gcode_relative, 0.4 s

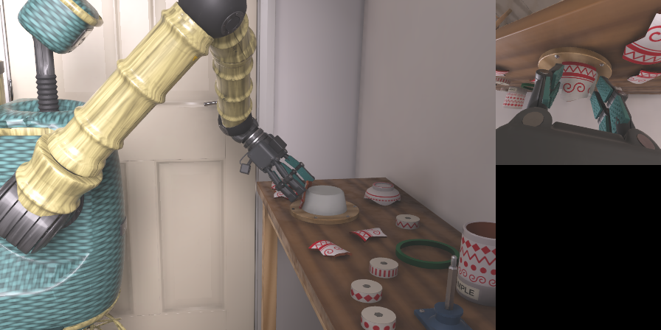R 622 89 61, 69 -23 -68, 42 90 12, 60. Camera 458 -1226 459, 3 97 -25, 100 -3 0

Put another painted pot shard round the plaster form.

G91 G1 X-9.2 Y12.7 Z9.9 A6.9 B-0.2 C-8.6 S62.7
